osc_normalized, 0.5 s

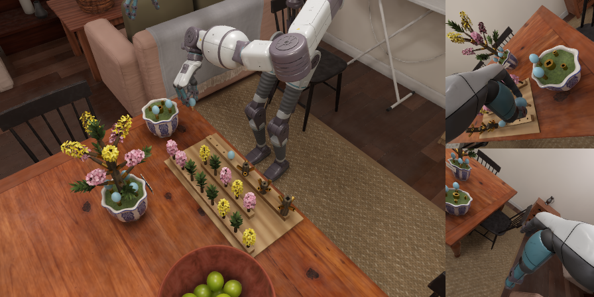R 469 -504 1115, 0 0 -100, 100 0 0, 119, tips 21 -14 152, 30 130 154, 6 130 155. L 600 12 957, -6 26 -96, -98 -19 2, 13, tips 21 -33 153, 23 -78 155, 9 -55 83. Base. Camera 1184 900 1866, -42 -50 -76, -75 66 -1

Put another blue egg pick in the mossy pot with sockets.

[0.000, 0.000, 0.000, 0.000, 0.000, 0.000, -1.00, 0.000, 0.000, 0.000, 0.000, 0.000, 0.000, 0.000, 0.000, 0.000, 0.183, -0.685, 0.122, 0.003, 0.004, -0.005, 1.00, 0.000, 0.000, 0.000, 0.000, 0.000, 0.000, 0.000, 0.000, 0.000, 0.000, 0.000, 0.000]
